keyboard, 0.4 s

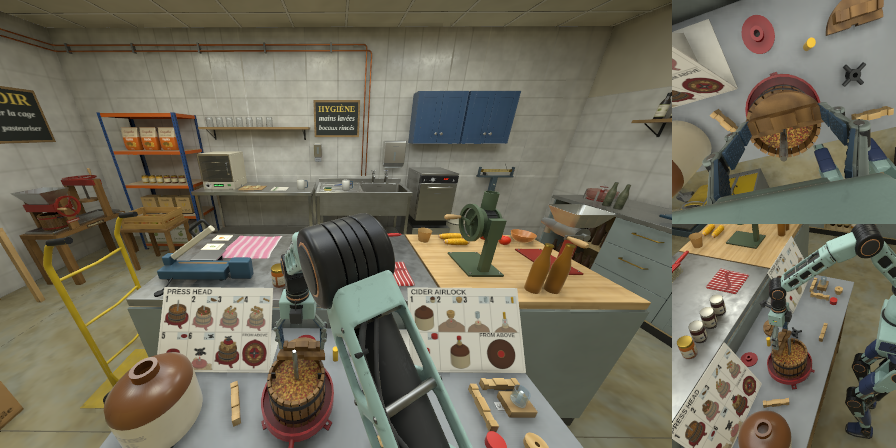R -105 599 504, 0 100 -1, 100 0 -1, 111. Base. Camera 817, 0 37 93, 100 0 0

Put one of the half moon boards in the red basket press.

> a9 f10 s5 x13
